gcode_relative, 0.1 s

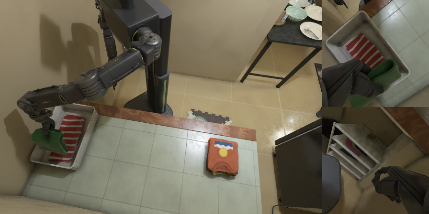R 181 -208 643, 0 0 -100, 74 67 0, 0, tips 28 66 79, 24 92 102, 4 34 54, -9 31 50, -19 31 46. L 663 200 1081, 53 64 -56, 36 43 83, 9, tips 14 -28 106, 17 -50 106, 4 -49 106, -10 -57 102, -25 -78 91. Base. Camera 395 719 1909, -29 -36 -89, -81 58 2

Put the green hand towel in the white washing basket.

T2 G91 G1 X2.1 Y1.0 Z-5.5 A-0.1 B0.1 C0.5 S0.0
